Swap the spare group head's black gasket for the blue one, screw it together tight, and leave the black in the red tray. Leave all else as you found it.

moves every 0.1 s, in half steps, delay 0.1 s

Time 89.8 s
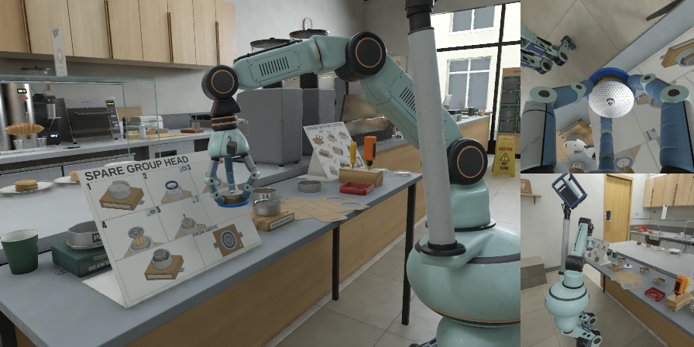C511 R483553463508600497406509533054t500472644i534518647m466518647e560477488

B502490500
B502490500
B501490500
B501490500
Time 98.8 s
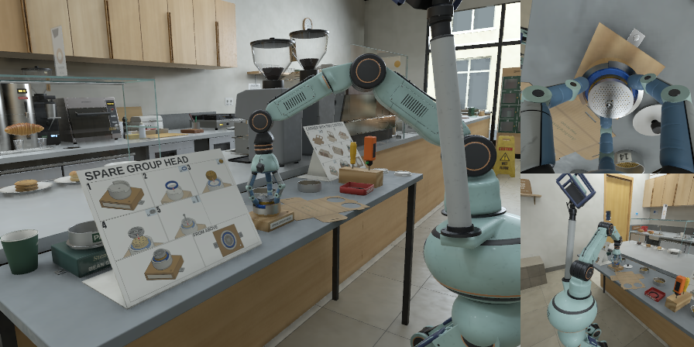C511 R503579549505600495423506563063t500461646i535519646m465519646e579483541

Rt500497500i503503500m496503500
R500500500i501501500m499501500
Rm500499500
Ri500499500
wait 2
R500472500
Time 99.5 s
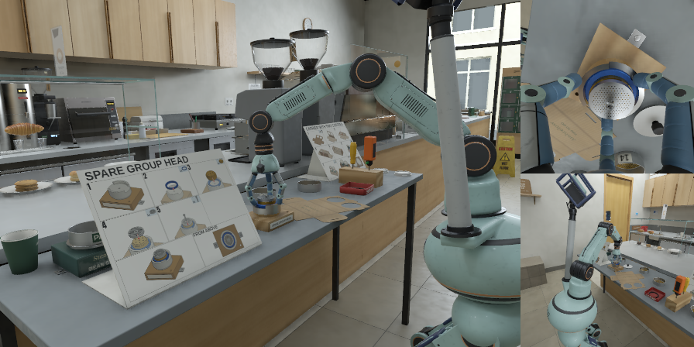C511 R503580549505600495423507563075t500455646i540523646m460522646e579483541

R504442503t500497500i502501500m498501500
R522426517
R542430536504500503500t500498500
R560452552508500503500i501501500
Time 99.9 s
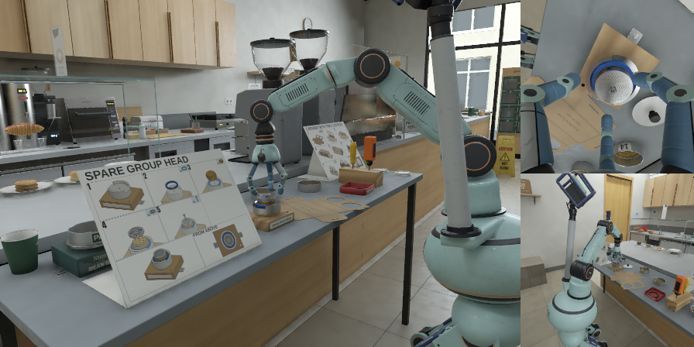C511 R505569550504600495423506563078t500453646i541523646m459523646e583479541

R574476562512500504500
R580488567512500504500
R582492569511502506500
R580494569511502506500
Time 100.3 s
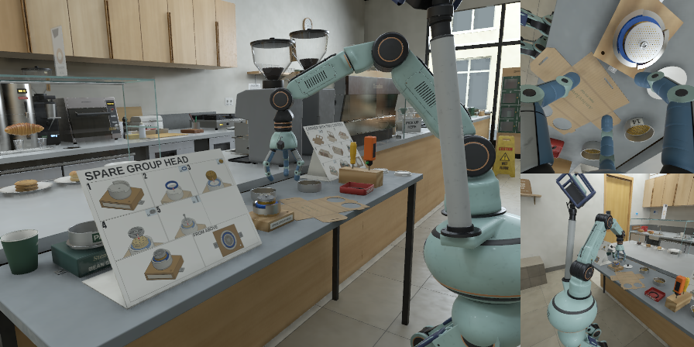C511 R520562563501600502423499564079t500452646i541524646m459523646e598468543

R580494569512500504500
R582494567512500504500
R582494567512500504500
R580494567510500503500
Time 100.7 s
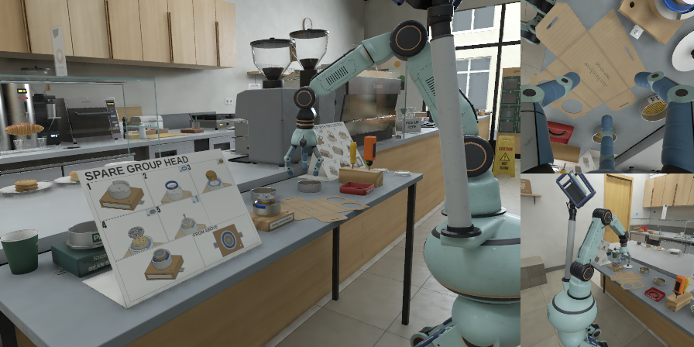C511 R536561577497600509423492564079t500452646i541524646m459523646e612460544

R580496567510500503500
R580496569512500504500
R580494567514502504500
R580494567512502504500
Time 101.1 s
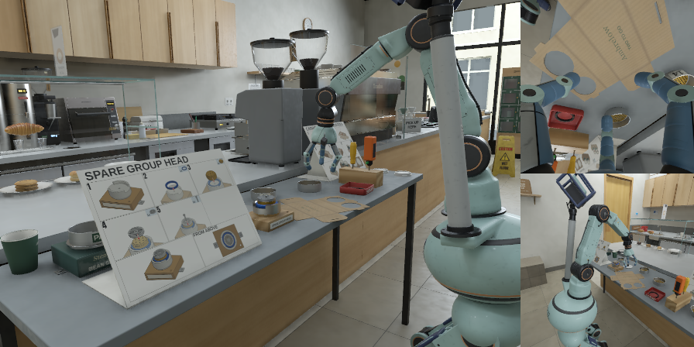C511 R556560594493598518424483562079t500452646i541524646m459523646e624456543

R580494567512500504500
R582496569512500504500
R582496569512500504500
R580494569511502506500
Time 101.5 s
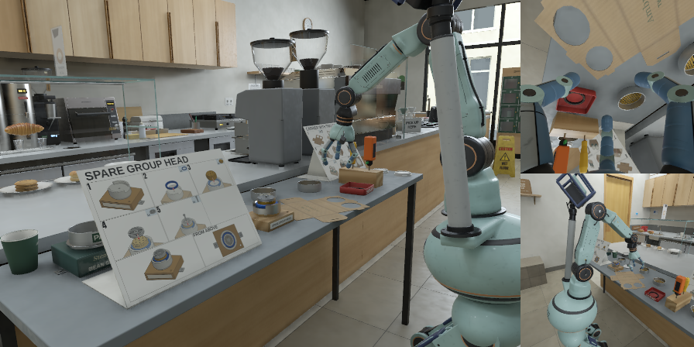C511 R573559609489596526425475561079t500452646i541524646m459523646e632453540

R580494569511502506500
R580496567512500504500
R582496569512500504500
R580494569512502504500
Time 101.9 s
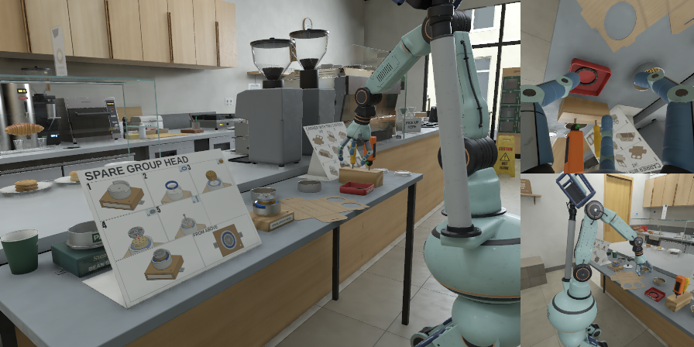C511 R591558624485593533426467559079t500452646i541524646m459523646e635453539

R582496569512502504500
R582496569514502504500
R579496571514500504500
R580496569511500506500
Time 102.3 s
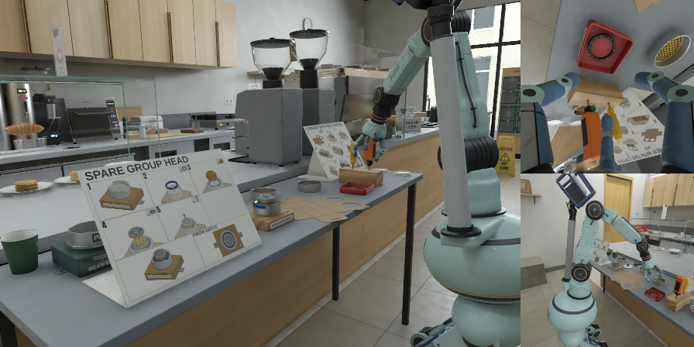C511 R609557639482589541428460556079t500452646i541524646m459523646e636453543

R582496569511502506500
R580496569512502504500
R576498567512500504500
R555502558510500503500
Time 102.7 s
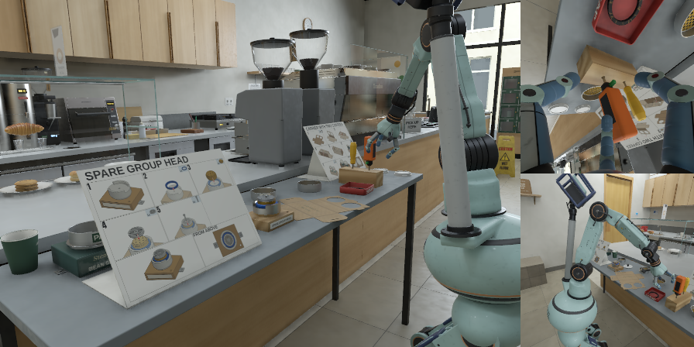C511 R627555654479585548430453553079t500452646i541524646m459523646e638455551

R532506547
R513504526504500501500
hold
hold
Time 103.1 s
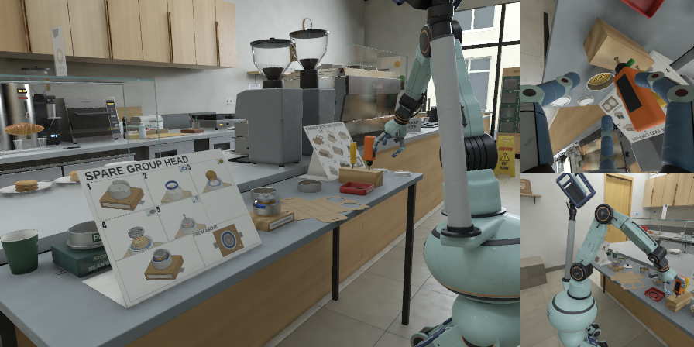C511 R635556664477582552430449550079t500452646i541524646m459523646e640458559

hold
R489516507500498500500
R480534513500496500500
R473546521
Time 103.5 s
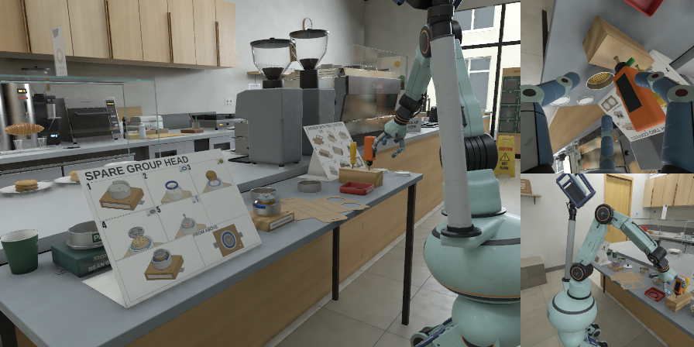C511 R634557665477582552430449550079t500452646i541524646m459523646e640459560

R470552526
R471548524
R475540519
R484528512
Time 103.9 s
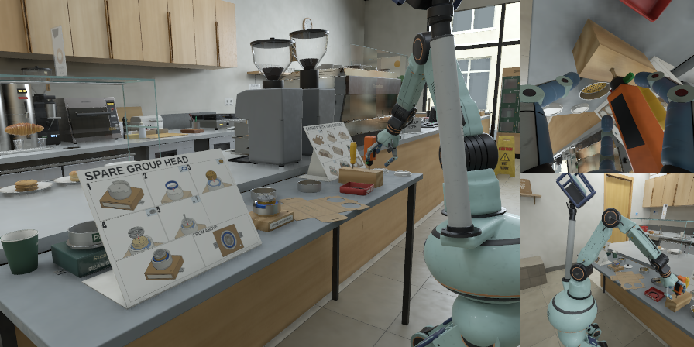C511 R628568670476582552429449549079t500452646i541524646m459523646e639463569

R489518509
R493510505
hold
hold
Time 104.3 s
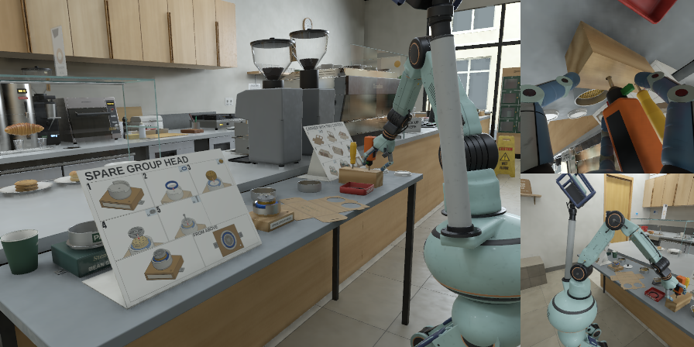C511 R625572672476582552429449549079t500452646i541524646m459523646e638466573

hold
Rt500512500i490494500m510494500
hold
Rt500512500i490494500m511494500
Rt500503499i495497499m505498499
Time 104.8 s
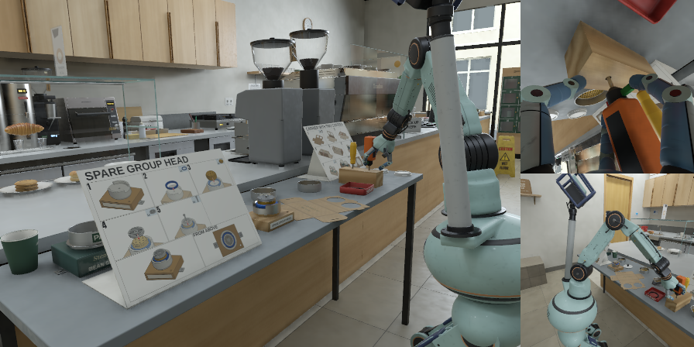C511 R625572672476582552429449549061t500463646i534520647m466519646e638466573

Rt500509497i486492495m514493495
Rt500517494i475486490m525486490
Rt500521492i470483486m530484486
Rt500515495i477488490m526486489
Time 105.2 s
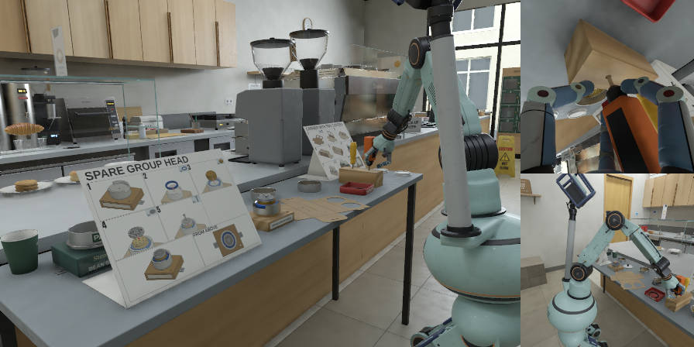C511 R625572672476582552430448549039t500476642i525513644m472514644e638466573

Rt500504499i480491492m522491491
Rt500488505i493500498m509499498
Rt500474507i508508501m493508502
Rt500472506i514511502m487511503
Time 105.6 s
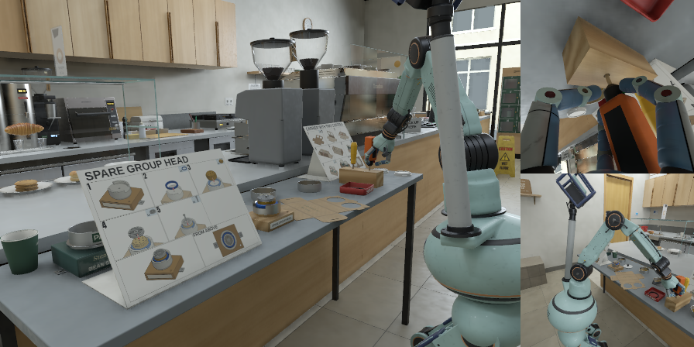C511 R625572672476582552430448548036t500479642i526512645m473510644e638466573

Ri516512502m486512503
Ri510507501m492509501
Ri503502500m498504500
hold
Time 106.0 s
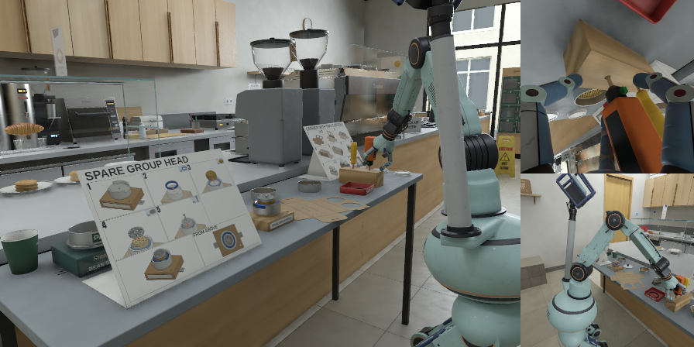C511 R625572672476582552429448549075t500455646i540523646m460523647e638466573

R501490504494496497500
R503472508485490490500
R507464511476486485500
R504466513472486482500
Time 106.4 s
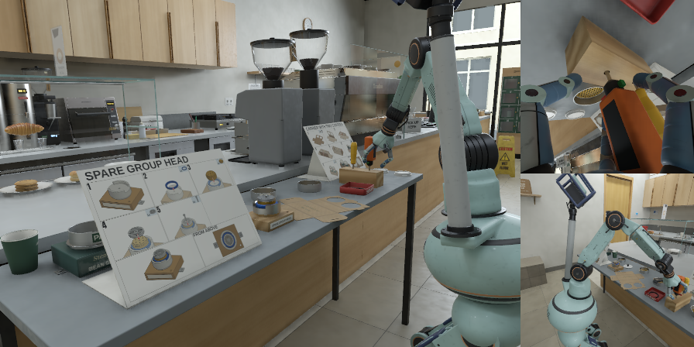C511 R626568673478587545425456548075t500455646i540523646m461523646e638466573

R500474512472486482500
R493480509472484482500
R487488508472484482500
R483490508474486480500
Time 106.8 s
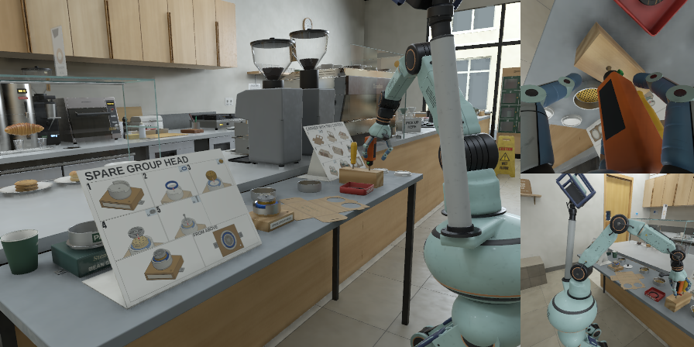C511 R625563674486596523415477547075t500455646i539523646m461523646e637470579

R481492510474486480500
R481492510472484482500
R485494506478488487500
hold
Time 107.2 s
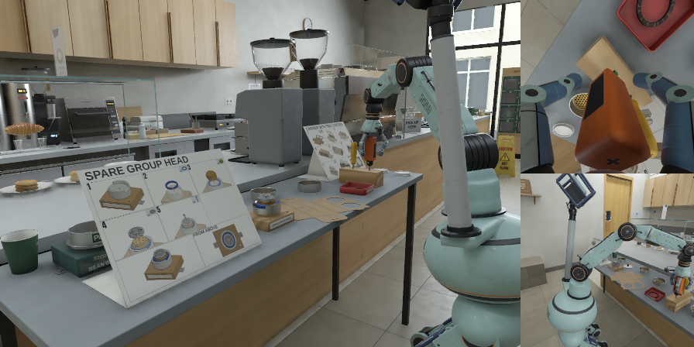C511 R622561676499600502408498540075t500455646i539523646m461523646e633480589

hold
hold
hold
R500510500500496500500t500505500i496498500m504497500
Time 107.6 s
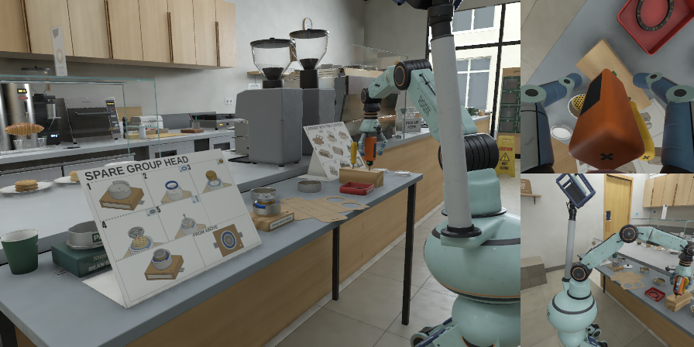C511 R622561676500600500408500539075t500455646i539523646m461523646e632482591

R502518498500494500500
R503522496500494500500t500505500i496498500m504498500
R501518496500496500500t500505500i496498500m504498500
R500510498i496497500m504498500
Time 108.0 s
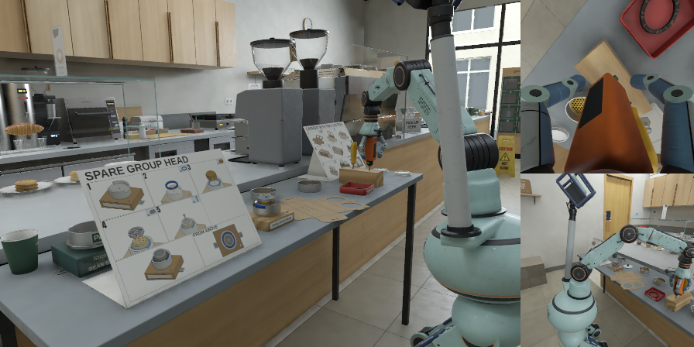C511 R622565675500600500407500536066t500460646i536521646m464520647e632483591

Rt500506499i492495499m508495499
Rt500501500i498499500m502499500
Rt500507499i492495498m508495498
Rt500515496i483490494m518490494
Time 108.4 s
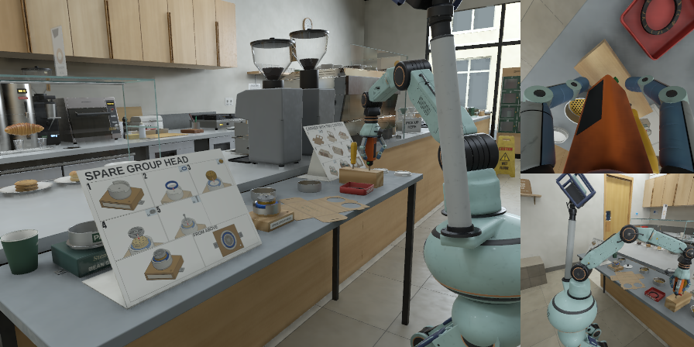C511 R622565675500600500406500535054t500465646i530518646m469518646e632483591

Rt500524491i472484487m529484486
Rt500522490i474485486m531482483
hold
Rt500520491i476487487
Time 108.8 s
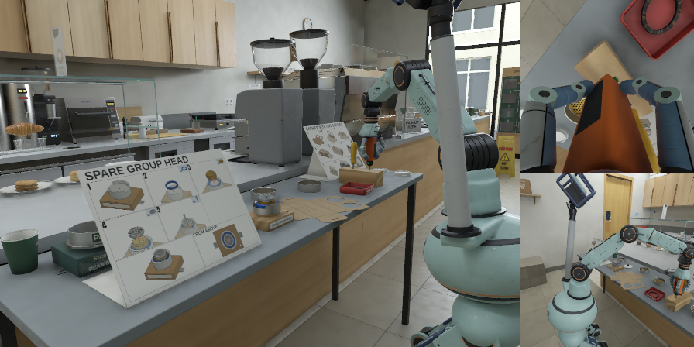C511 R622566675500600500406500535041t500472645i523513644m472516645e632483591

hold
Ri476488487
hold
R500498500
R500484500
R500466500
R500446500
R500430500
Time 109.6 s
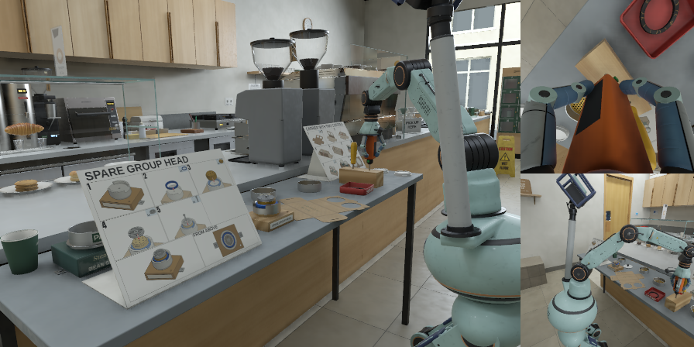C511 R622562675500600500406500535041t500472645i523513644m473516645e632482591

R500424500
R497428496
R472444470i475489487m529482483
R445460442
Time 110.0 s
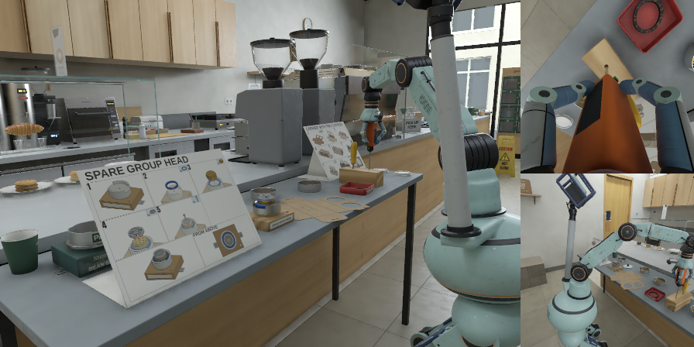C511 R622547675500600500406500535041t500472645i524513644m473516645e633480589

R427476424
R424488421
R424494421
R426494419
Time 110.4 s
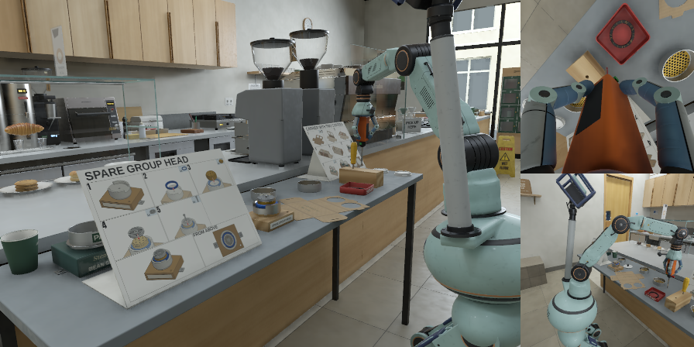C511 R607542660500600501406500535041t500472645i523513644m472516645e628470576

R426494419
R426494421
R424494421
R424494419
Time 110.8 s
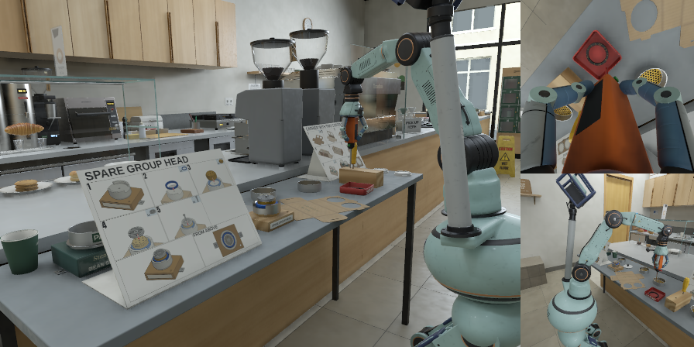C511 R591541643500600501406500535041t500472645i523513644m472516645e625463564

R424494419
R424492421
R424492421
R426494421i474490487m529481483
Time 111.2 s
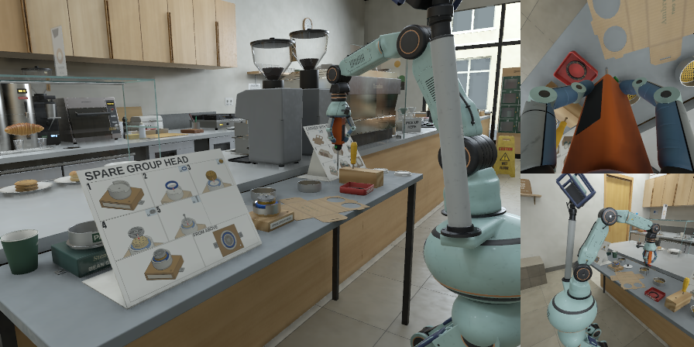C511 R574540625500600501406500535041t500472645i523513644m472516645e623460556

R426494421498498500500
R426494421
R424496421
R424496421
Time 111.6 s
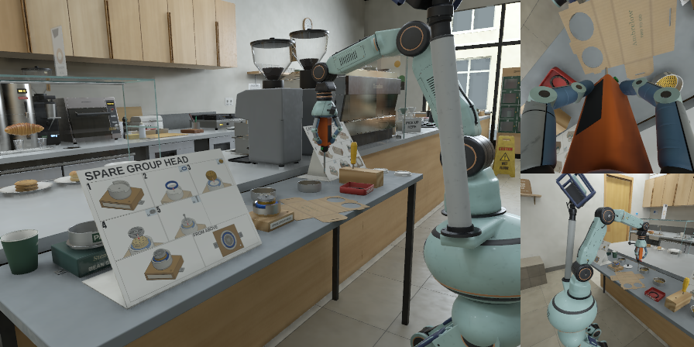C511 R557539608500600501406500535041t500472645i523513644m472515645e619459550

R424494421
R424494421
R426494421
R426494421
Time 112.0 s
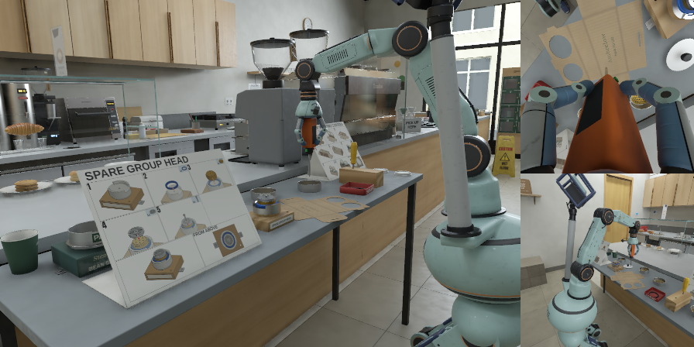C511 R540539591500600501406500535041t500472645i523513644m472515645e614460548

R426496421
R424496421
R426496421
R424494421
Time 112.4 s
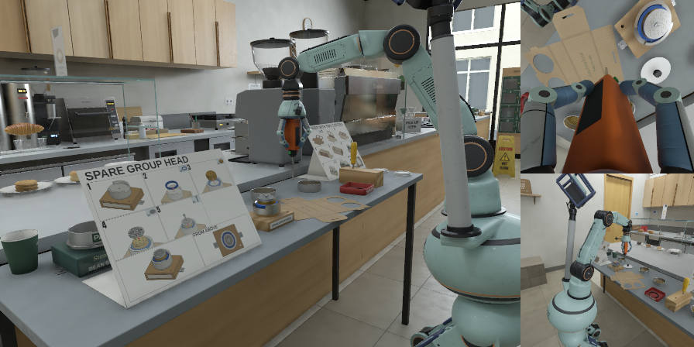C511 R524538574500600500406500535041t500472645i523513644m472515645e604464545

R426494421
R427498424m530483483
R442508438
R461514458
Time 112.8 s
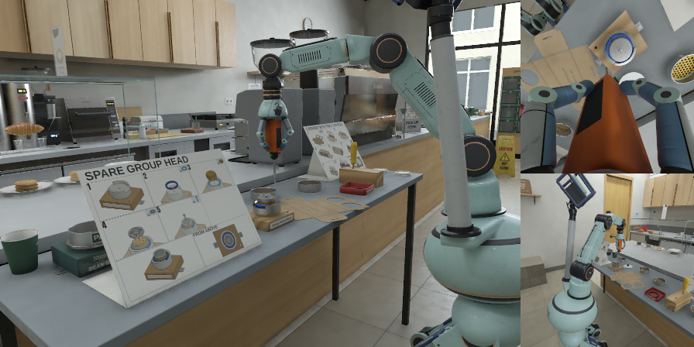C511 R509537559500600500406500535041t500472645i523513644m472515645e592471540

R480508481
hold
R502498500
hold
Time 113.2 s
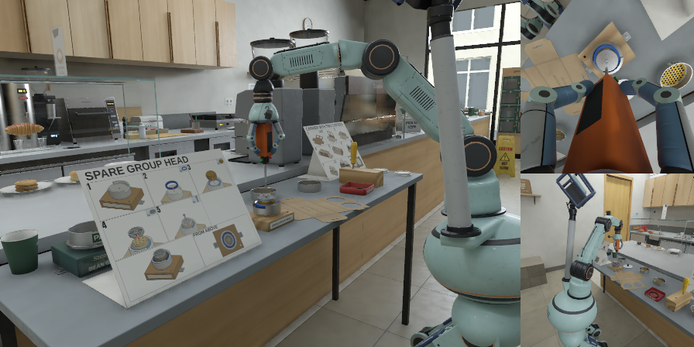C511 R502539551500600500406500535041t500472645i523513644m472516645e587474538

hold
R500506498496500501500
R501516494492500501500
R503518496
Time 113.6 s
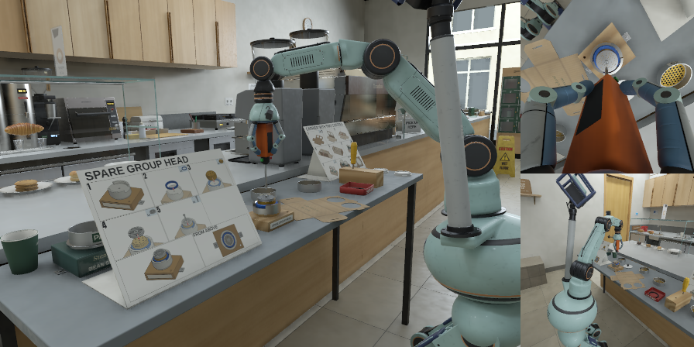C511 R502540551499600499406500535041t500472645i523513644m472516645e588474539

R502514500496500499500
R500512500
R500512500
hold
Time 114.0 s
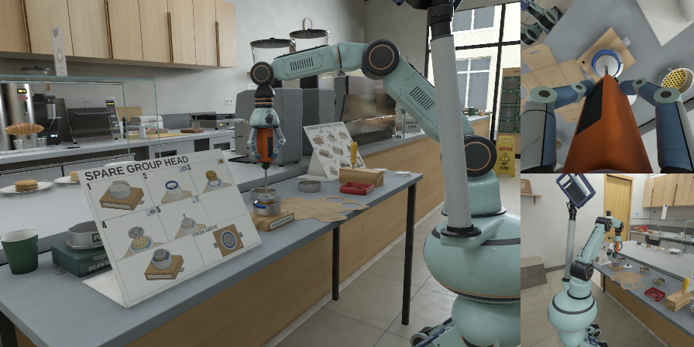C511 R502544550499600495406501535041t500472645i523513644m472515645e587475539

hold
R500506500500500500500
hold
Ri475490487m531482482
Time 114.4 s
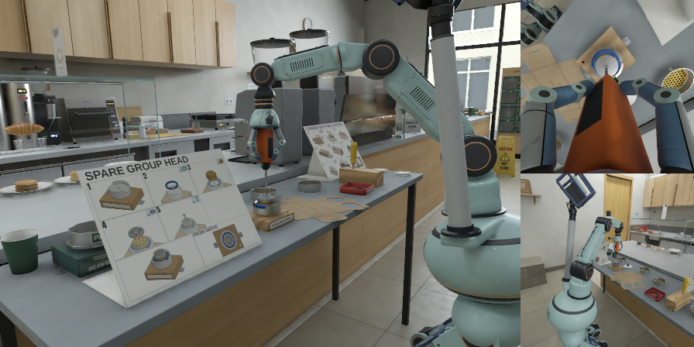C511 R502544550499600496406501535041t500472644i523513644m472515645e588474539

hold
hold
hold
hold
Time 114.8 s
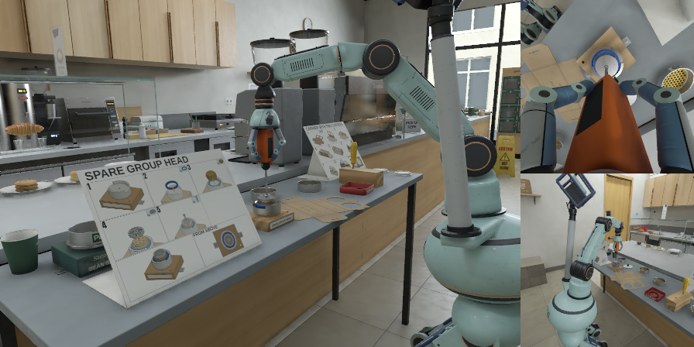C511 R502544550499600496406501535041t500472644i523513644m472515645e588474539

R500506498
R500508498
R500510500
Rt499519492
